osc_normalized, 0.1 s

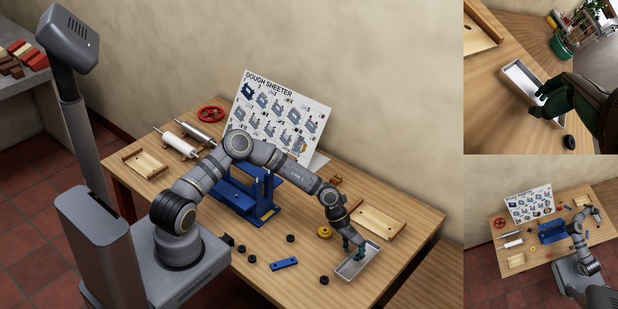R 474 -325 829, 0 0 -100, -2 -100 0, 22, tips 12 22 105, 18 57 105, 3 57 105. Base. Camera -433 -750 2015, 53 56 -64, 70 -71 -3

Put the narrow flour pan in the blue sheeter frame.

[0.003, 0.001, -0.004, 0.000, 0.000, 0.000, 0.72, 0.000, 0.008, 0.000, 0.000, -0.007, 0.000, 0.000, -0.009, 0.000, 0.000, 0.000, 0.000]
